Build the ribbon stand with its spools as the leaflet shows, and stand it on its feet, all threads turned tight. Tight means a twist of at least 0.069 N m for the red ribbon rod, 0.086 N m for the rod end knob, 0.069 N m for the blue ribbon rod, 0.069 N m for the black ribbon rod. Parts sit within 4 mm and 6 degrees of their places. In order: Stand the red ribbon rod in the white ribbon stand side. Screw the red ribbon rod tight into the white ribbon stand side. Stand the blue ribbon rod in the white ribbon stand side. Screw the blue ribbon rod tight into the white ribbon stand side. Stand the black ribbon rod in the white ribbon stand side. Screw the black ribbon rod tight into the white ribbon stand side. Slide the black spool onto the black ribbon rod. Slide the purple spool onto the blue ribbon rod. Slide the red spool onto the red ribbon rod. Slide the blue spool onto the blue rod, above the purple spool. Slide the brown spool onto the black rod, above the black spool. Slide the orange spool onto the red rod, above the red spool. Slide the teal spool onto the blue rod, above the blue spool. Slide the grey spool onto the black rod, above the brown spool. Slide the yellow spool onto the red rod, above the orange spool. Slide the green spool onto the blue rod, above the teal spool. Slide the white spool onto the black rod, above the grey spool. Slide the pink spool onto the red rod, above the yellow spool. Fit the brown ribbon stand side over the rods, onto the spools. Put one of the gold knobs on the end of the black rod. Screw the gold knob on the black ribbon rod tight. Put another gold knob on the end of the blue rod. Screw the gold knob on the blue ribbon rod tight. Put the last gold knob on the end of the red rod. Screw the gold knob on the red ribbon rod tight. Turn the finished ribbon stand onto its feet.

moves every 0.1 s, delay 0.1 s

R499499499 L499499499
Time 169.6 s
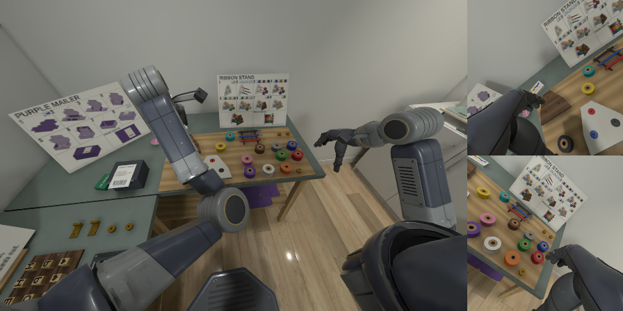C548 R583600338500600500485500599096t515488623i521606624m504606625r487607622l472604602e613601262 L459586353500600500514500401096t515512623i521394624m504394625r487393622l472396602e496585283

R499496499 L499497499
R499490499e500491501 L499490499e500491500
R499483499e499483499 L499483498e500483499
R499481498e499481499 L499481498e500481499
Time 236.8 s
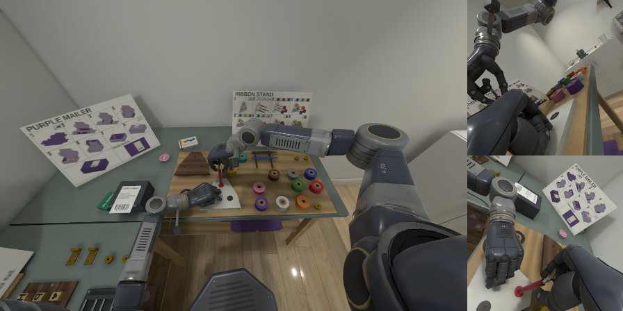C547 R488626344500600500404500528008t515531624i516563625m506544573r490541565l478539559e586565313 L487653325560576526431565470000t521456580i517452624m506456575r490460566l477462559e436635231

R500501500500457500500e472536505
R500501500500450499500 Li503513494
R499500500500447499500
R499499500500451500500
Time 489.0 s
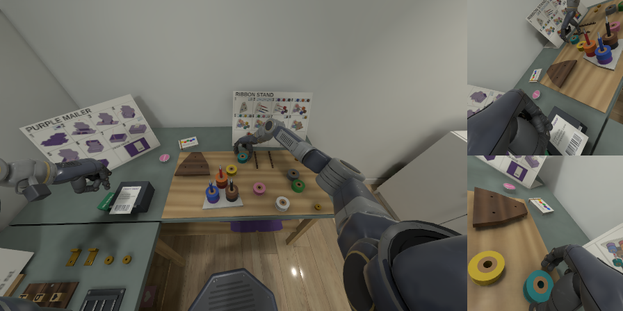C548 R515650385486598484425500567062t515508624i524585625m507585626r490540566l479539560e577593309 L401608313501600500455500411000t521456580i518452624m506456575r490460566l477462559e387604231

hold
Rt500504500i500496500m500496500
Rt500505500i500495500m500495500
Ri500495500m500495500
Rt500504500i500495500m500494500
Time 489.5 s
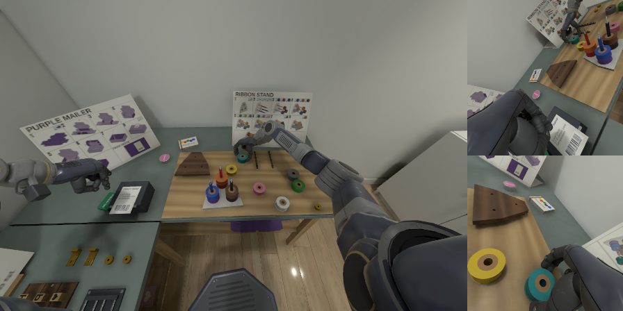C548 R515651385487598484425500567057t515511624i524582625m507582626r490540566l479539560e577594309 L401608313501600500455501411000t521456580i518452624m506456575r490460566l477462559e387604231

Rt500504500i500495500m500494500
R501497499t500504500i500495500m500494500
R501486499t500499500i499495500m500500499e504492503
R500472499t501504500i499499500m500498499l500500499e508486503
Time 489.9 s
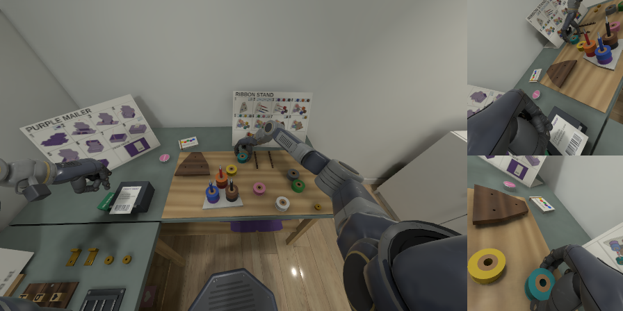C548 R515651385487598484425500567049t515513625i524577625m507577626r490540566l479539560e577594309 L401608313501600500455501411000t521456580i518452624m506456575r490460566l477462559e387604231

R500456498t501510499i499498500m500496499r500501498l500501498e510481504
R499445496t501514498i500497499m500494498r500500497l501500497e510477505
R495443489i500495499r500500497l501500497e512475504
R488446479t500512498i500493499m500492498r500500497l501500497
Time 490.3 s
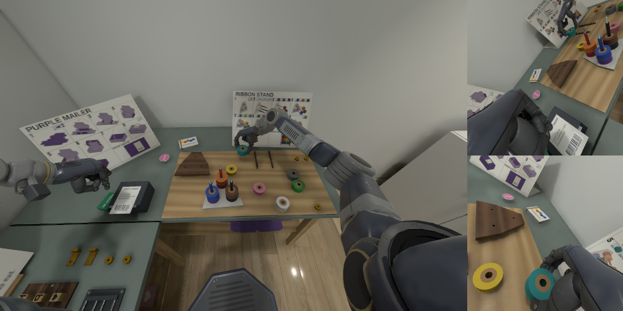C548 R514634385487598485425500567048t515514624i524577626m507577625r490540564l479539558e582586310 L401608313501600500455500411000t521456580i518452624m506456575r490460566l477462559e387604231

R482456467t500512499r500500497
R476467457r500500497l500500498
R473478451r500500497l500500498e511492496
R471485448e507492498
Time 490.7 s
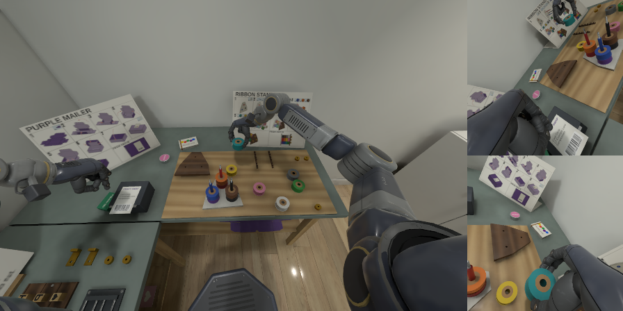C548 R506614372487598485426500567047t515514624i524575625m507576625r490540561l479539555e588578309 L401608313501600500455501411000t521456580i518452624m506456575r490460566l477462559e387604231

R470488447i499495499r500501497l500501498e503494500
R470488447e498493503
R470488447e495493505
R471490449r499501499l500501499e489491508
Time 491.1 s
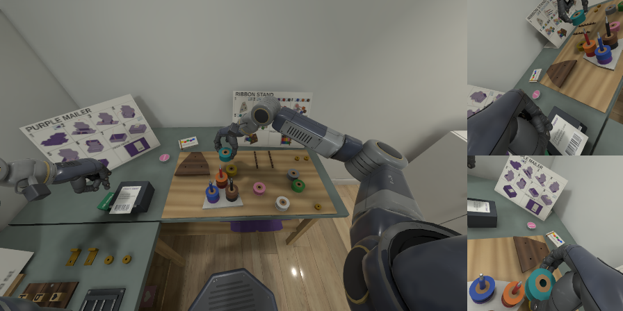C548 R493608349487598485426500567047t515513624i524575625m507576625r491541558l479540552e590575309 L401608313501600500455500411000t521456580i518452624m506456575r490460566l477462559e387604231

R475497456
R481506465
R490514479r500501499l500501499
R497518492
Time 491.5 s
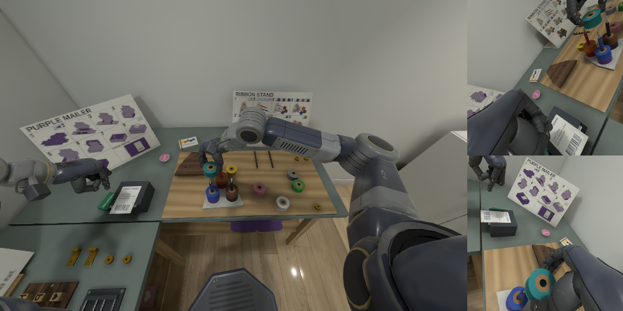C548 R483607332487598485425500567047t515513624i524575625m507576625r490541557l478541552e586573312 L401608313501600500455501411000t521456580i518452624m506456575r490460566l477462559e387604231

R500512498
R501504499
hold
hold
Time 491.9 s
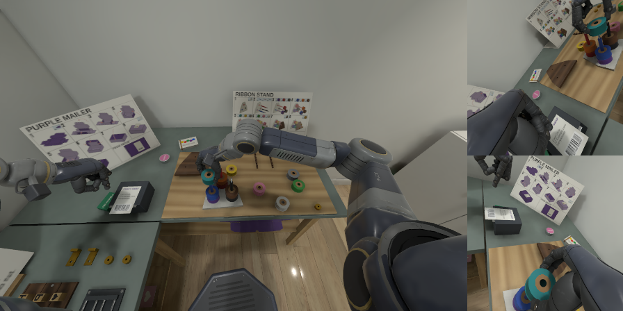C548 R481613328487598484425500567047t515513624i524575625m507576625r490542556l478542551e585576312 L401608313501600500455500411000t521456580i518452624m506456575r490460566l477462559e387604231

R501507499
R501514499e501505498
R501516499
R501514500
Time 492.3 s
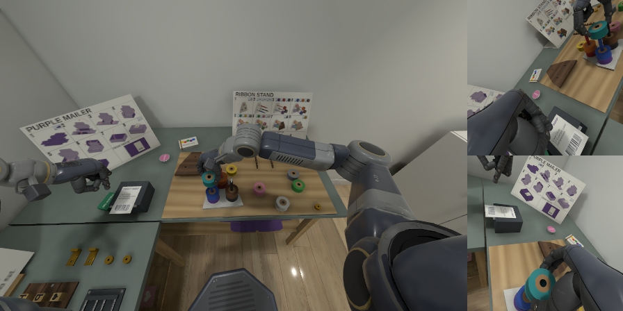C548 R481616328487598484425500567047t515513624i524575625m507576625r490542556l478542551e585578311 L401608313501600500455501411000t521456580i518452624m506456575r490460566l477462559e387604231

R501511499
R501508499
R501505499
hold
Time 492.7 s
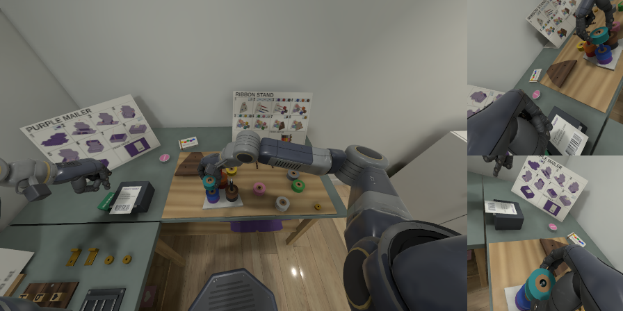C548 R480622328487598484425500567047t515513624i524575625m507576625r490542556l478542551e585581310 L401608313501600500455501411000t521456580i518452624m506456575r490460566l477462559e387604231

hold
hold
R501508499
R501518499
R501523499e501511496
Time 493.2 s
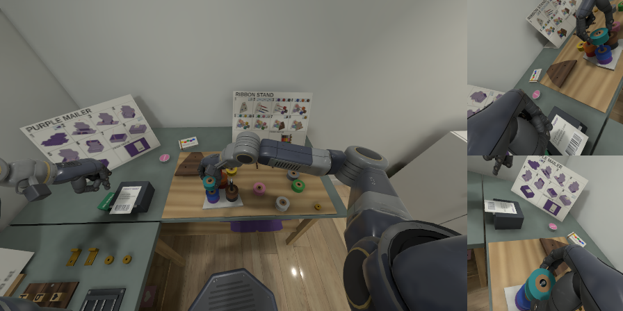C548 R480623328487598485425500567047t515513624i524575625m507576625r490542556l478542551e585582310 L401608313501600500455501411000t521456580i518452624m506456575r490460566l477462559e387604231

R501523500e501510496
R501518499e501510496
R501512499e500505498
Re500503499
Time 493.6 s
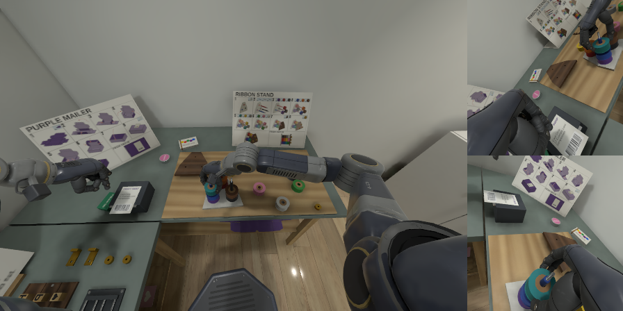C548 R481633328486598484425500567047t515513624i524575625m507576625r490542556l478542551e586587308 L401608313501600500455501411000t521456580i518452624m506456575r490460566l477462559e387604231

hold
R501499499
hold
Rt501510499i500496500m499495499r500501500
Rt500503500i500499500m500498500
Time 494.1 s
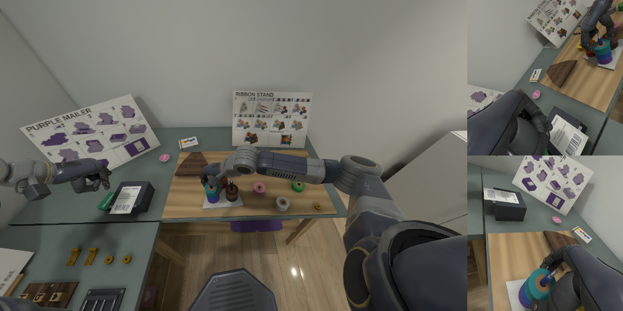C548 R481634328487598484425500567047t515513624i524575625m507576625r490542556l478542551e586587308 L401608313501600500455501411000t521456580i518452624m506456575r490460566l477462559e387604231

R501500499500501500500t500499500i500501500m500501500r500499500
Rt500498500i500502500m500502500r500499500
R501497499t500497500i500503500m500503500
R501487499500499500500t500496500i500504500m500504500
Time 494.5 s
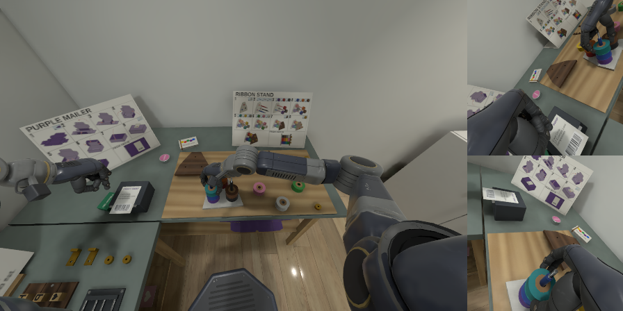C548 R481634328487598484426501567051t515511624i524577625m506578625r490542556l478542551e586587308 L401608313501600500455501411000t521456580i518452624m506456575r490460566l477462559e387604231

R501474499t500495500i500507500m500507500r500499502l500498504
R505460501t500498500r500499506l500499503e502477507
R512453503r500499505l501498506e509473504
R530465508e523482492
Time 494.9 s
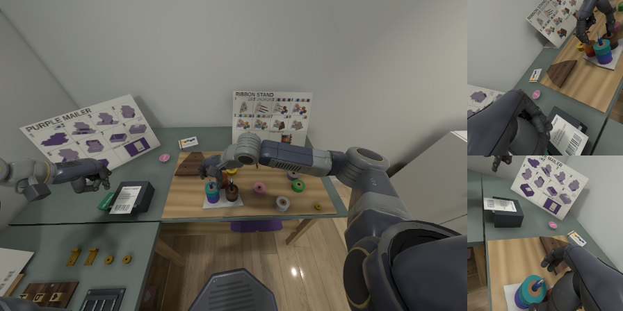C548 R482621329487598485425500567062t515507624i524584625m507585625r490541560l478541554e586582310 L401608313501600500455501411000t521456580i518452624m506456575r490460566l477462559e387604231

R547483513r500500502l500500503e537496478
R555498516r500500502l500500502e539505470
R556508517r500500502l500500502e536509466
R556513517500500500500r500500502e531511465
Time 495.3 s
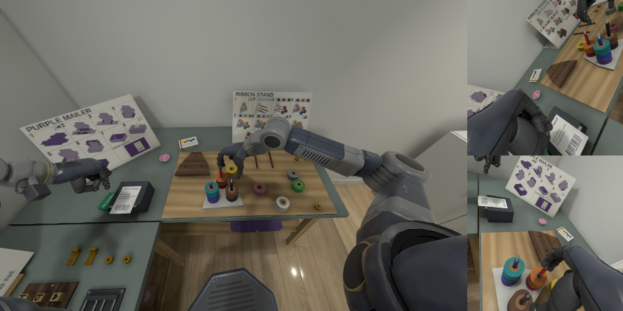C548 R502615335486598485425500567062t514508624i524585625m506585625r490540563l478540558e600578302 L401608313501600500455501411000t521456580i518452624m506456575r490460566l477462559e387604231

R556512517r500500502e527511465
R555512517r500500502e521510468
R555512517e517508471
R556512517e512509475
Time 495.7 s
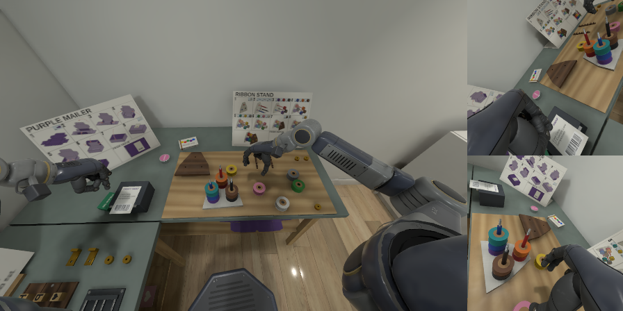C548 R523620342486598485426500567062t514508624i524585625m506585625r490540565l478540559e612583286 L401608313501600500455501411000t521456580i518452624m506456575r490460566l477462559e387604231

R556512517e509508479
R555512517e506505484
R555512517e504504488
R555512516e502503493
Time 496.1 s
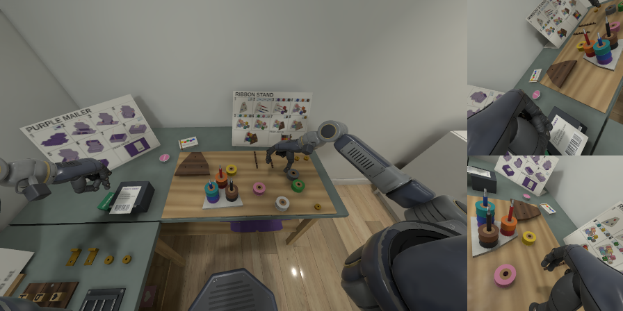C548 R551626350486598485426500567062t514508624i524585625m506585625r490540566l478540559e616587276 L401608313500600500455501411000t521456580i518452624m506456575r490460566l477462559e387604231

R553512516e501502497
R543516513e498503501
R530521509e496506502
R516523504e496507502
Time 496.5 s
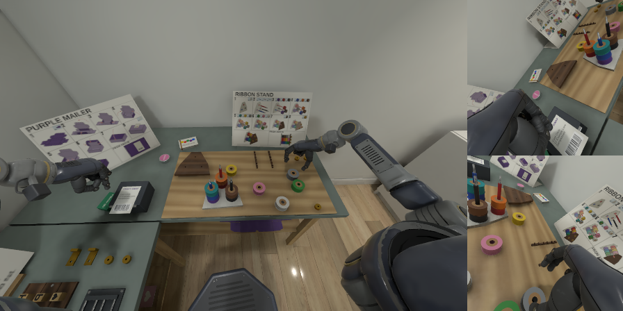C548 R572633357486598485426500567062t514508624i524585625m506585625r490540566l478540559e616588274 L401608313500600500455500411000t521456580i518452624m506456575r490460566l477462559e387604231

R505520501
R500511499501500500500
hold
hold
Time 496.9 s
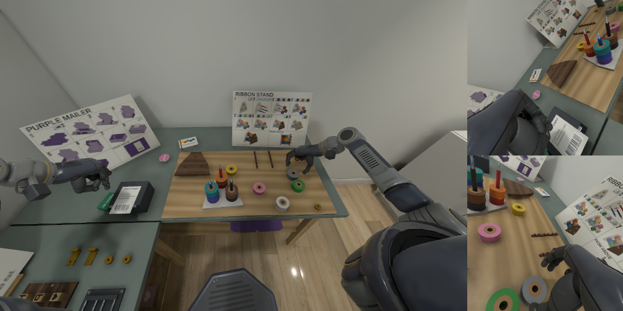C548 R574640357486598485425499567062t514508624i524585625m506585625r490540566l478540559e615591274 L401608313500600500455500411000t521456580i518452624m506456575r490460566l477462559e387604231

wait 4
R499500499
hold
hold
hold
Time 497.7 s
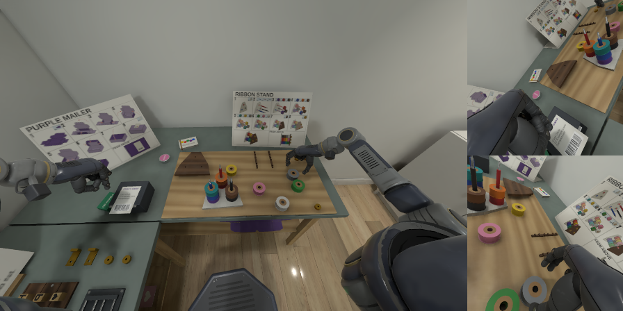C548 R574640357486598485426499567062t514508624i524585625m506585625r490540566l478540559e615591274 L401608313500600500455500411000t521456580i518452624m506456575r490460566l477462559e387604231

R500511500
R499523500
R499525500
R500521499
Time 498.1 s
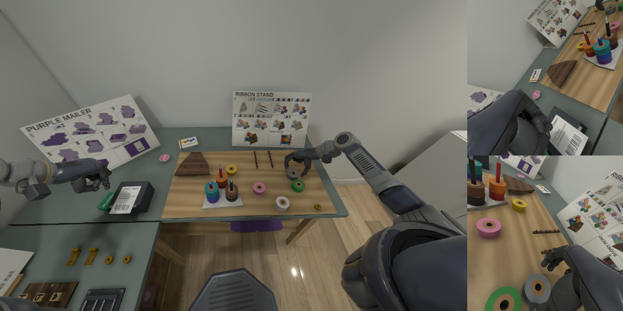C548 R574647358486598485425499567062t514508624i524585625m506585625r490540566l478540559e613594274 L401608313500600500455500411000t521456580i518452624m506456575r490460566l477462559e387604231

R500512499
R500504499
hold
hold
Rt501504500i499496500m500496500e501496502
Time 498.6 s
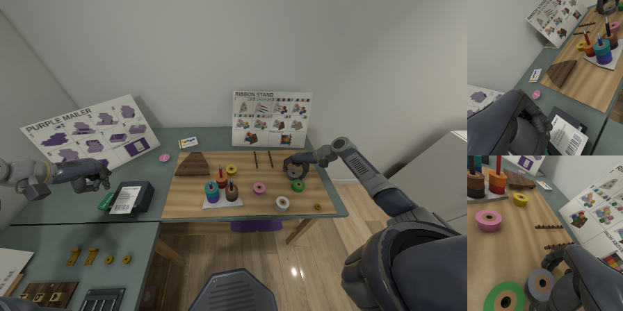C548 R574651358486598485426499567062t514508624i524585625m506585625r490540566l478540559e612597274 L401608313500600500455500411000t521456580i518452624m506456575r490460566l477462559e387604231

R500499499499500500500t501505500i499495500m500495500
Ri500495500m500495500
Rt500504500i500495500m500495500
Rt500504500i500495500m500495500
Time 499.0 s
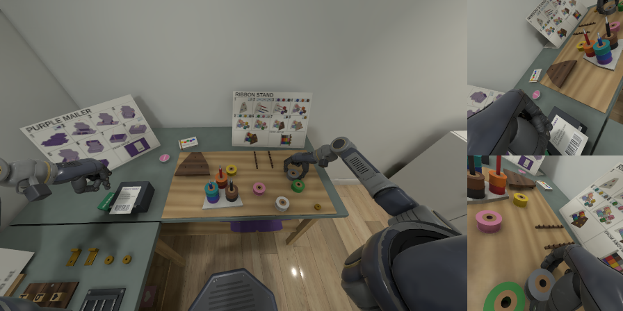C548 R574652358486598484425500567054t515512624i523580625m506581625r490540566l478540559e612596274 L401608313500600500455500411000t521456580i518452624m506456575r490460566l477462559e387604231

R500497499t500504500i500495500m500495500
R500487499t500501500i500499500m500499500
R499475499501500500500t500505500i500499500m500499500
R490464496501499500500t500510499i500497500m500497499r500500497l501500498
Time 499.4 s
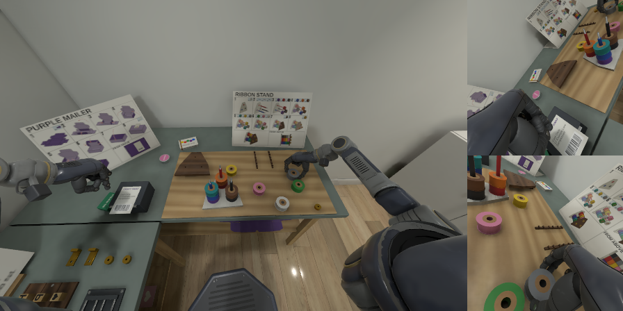C548 R574651358486598484425500567049t515513625i524577626m506577626r490540566l478540559e612595274 L401608313500600500455500411000t521456580i518452624m506456575r490460566l477462559e387604231

R479458491t501513498i499495499m500495498e509484500
R465464485500498500500l501500497e507486501
R454474481500497500500t501512499i499492499m500493499r500500497e503491503
R450479480500496500500l500500498e499494507
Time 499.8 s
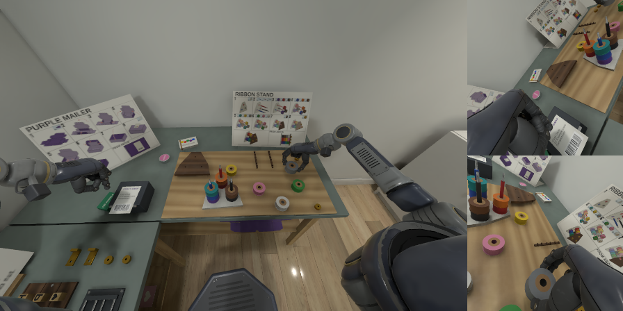C548 R565633355487598485424500565048t515515624i524577625m506577625r490540563l479540557e616589274 L401608313500600500455500411000t521456580i518452624m506456575r490460566l477462559e387604231

R449481480500496501500r500500497l500500498e497494511
R449480480500496501500i500494499r500500497l500500498e496493514
R450480480499497500500e494492518
R449480480499497500500r500501497l500501498e492490522
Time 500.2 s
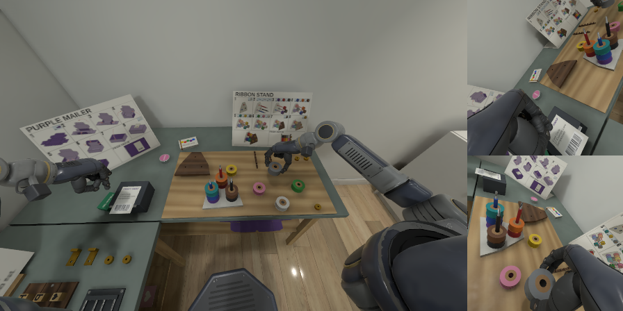C548 R543625346488598484421500561047t515514625i524576625m507576625r491540560l479540554e615586278 L401608313500600500455500411000t521456580i518452624m506456575r490460566l477462559e387604231

R449481479500496501500e489489525
R450481479500496501500e485488528
R450480480500497500500r499501499l500501499e483486530
R452481481500497500500e479486531
